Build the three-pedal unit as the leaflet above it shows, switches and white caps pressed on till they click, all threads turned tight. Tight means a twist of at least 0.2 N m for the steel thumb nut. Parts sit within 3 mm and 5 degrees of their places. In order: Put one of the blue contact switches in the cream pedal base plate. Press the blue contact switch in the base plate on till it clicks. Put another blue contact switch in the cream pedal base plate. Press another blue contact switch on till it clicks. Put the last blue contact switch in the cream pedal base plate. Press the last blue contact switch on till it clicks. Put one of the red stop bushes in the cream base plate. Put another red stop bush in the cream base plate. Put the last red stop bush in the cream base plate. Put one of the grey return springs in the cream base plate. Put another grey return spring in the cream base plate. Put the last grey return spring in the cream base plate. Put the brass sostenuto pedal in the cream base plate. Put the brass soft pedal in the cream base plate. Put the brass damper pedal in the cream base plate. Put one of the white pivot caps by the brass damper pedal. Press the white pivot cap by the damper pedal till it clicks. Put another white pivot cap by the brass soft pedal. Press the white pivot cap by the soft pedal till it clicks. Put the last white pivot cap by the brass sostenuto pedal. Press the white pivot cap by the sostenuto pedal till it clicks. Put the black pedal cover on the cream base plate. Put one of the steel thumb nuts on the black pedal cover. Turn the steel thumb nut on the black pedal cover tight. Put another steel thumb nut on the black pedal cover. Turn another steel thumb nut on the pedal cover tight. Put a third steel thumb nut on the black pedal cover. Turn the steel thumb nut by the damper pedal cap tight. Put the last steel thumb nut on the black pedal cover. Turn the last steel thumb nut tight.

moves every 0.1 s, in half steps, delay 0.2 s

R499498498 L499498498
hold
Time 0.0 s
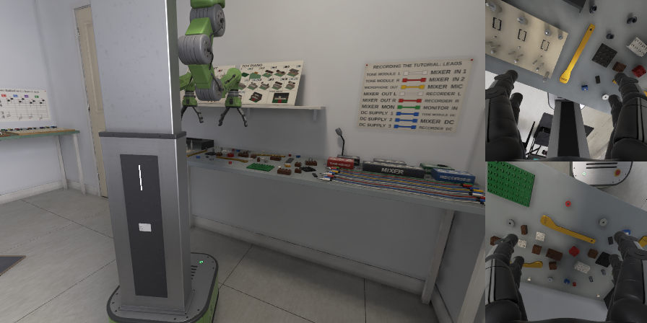C514 R487529574500600500400500507126t518426647i518574647m482574647r482426647e464487503 L415529623500600500600500493126t518574647i518426647m482426647r482574647e385482554

Re501512504 Le501496502
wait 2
Re501508504 Le501498502
hold
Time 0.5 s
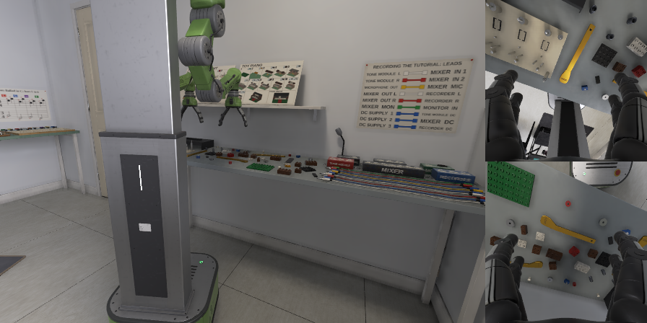C514 R487529574500600500400500507126t518426647i518574647m482574647r482426647e464489504 L415529623500600500600500493126t518574647i518426647m482426647r482574647e385481554

hold
hold
hold
B497498494
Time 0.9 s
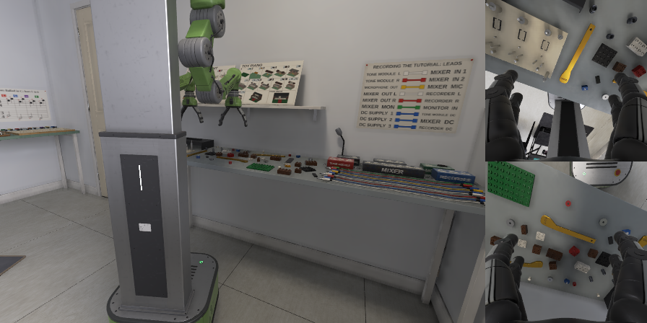C514 R487529574500600500400500507126t518426647i518574647m482574647r482426647e464490504 L415529623500600500600500493126t518574647i518426647m482426647r482574647e385481554

B490493481
B482487464
B474482450
B468479439
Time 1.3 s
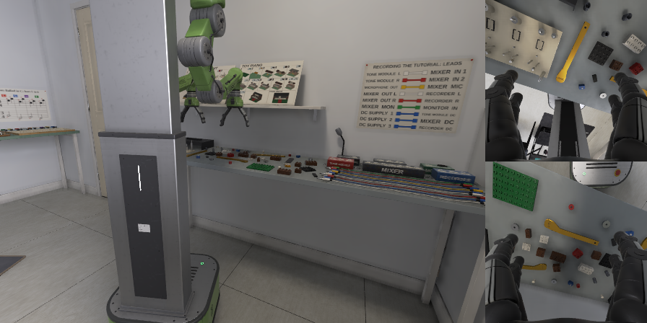C514 R491529569500600499401501511126t518426647i518574647m482574647r482426647e466489501 L421529621500600499599500489126t518574647i518426647m482426647r482574647e387481552

B464476433
B464476431
B466478436
B471482445
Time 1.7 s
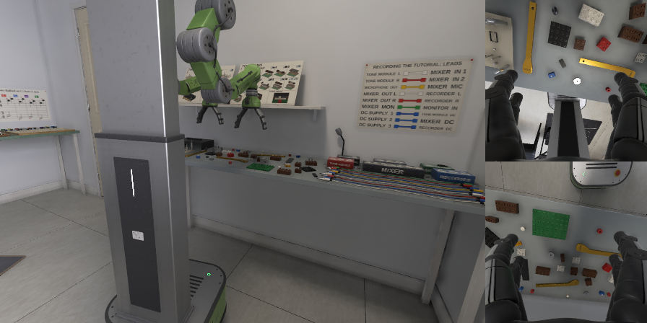C514 R514529537500600500404500529126t518426647i518574647m482574647r482426647e474489478 L455529601500600500596500471126t518574647i518426647m482426647r482574647e406481542

B478486458
B487491474
hold
hold
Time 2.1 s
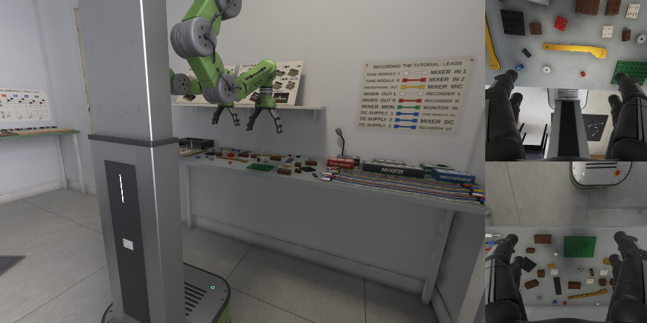C514 R526529509500600500410500543126t518426647i518574647m482574647r482426647e479489455 L477528581500600500590500457126t518574647i518426647m482426647r482574647e423481530

hold
hold
hold
hold
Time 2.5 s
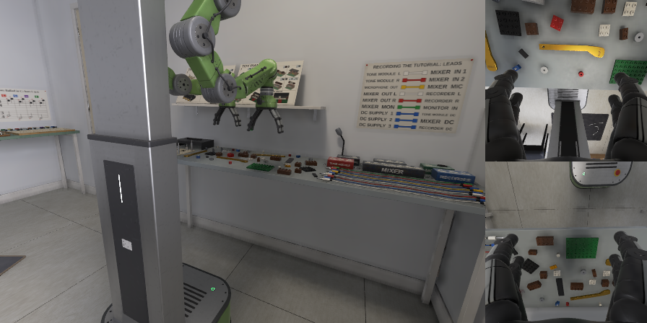C514 R527529510500600500410500543126t518426647i518574647m482574647r482426647e480490452 L478529582500600500590500457126t518574647i518426647m482426647r482574647e424481528

hold
hold
hold
hold
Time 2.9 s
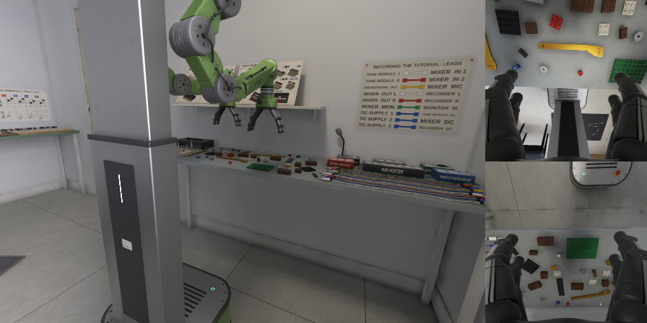C514 R527529508500600500410500543126t518426647i518574647m482574647r482426647e480489452 L478529581500600500590500457126t518574647i518426647m482426647r482574647e424481528

R497500499 L497502499
R498508497e500510500 L498508497e500510500
R498522497e501526502 L498522497e501524502
R499538498e501540502 L498538497e501538502
